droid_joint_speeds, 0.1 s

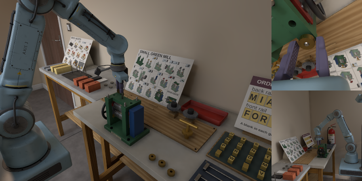R joints 9 17 -2 114 -13 58 -7, 476 -75 1032, 0 2 -100, 35 94 2, 32. Torso joints 517. Base. Camera 0 -670 1369, 64 64 -42, 71 -71 -1

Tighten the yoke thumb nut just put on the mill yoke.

[0.32, -0.05, 0.36, 0.08, -0.12, -0.03, -1.85, 0.56, 0.000, 0.000, 0.000, 0.00]
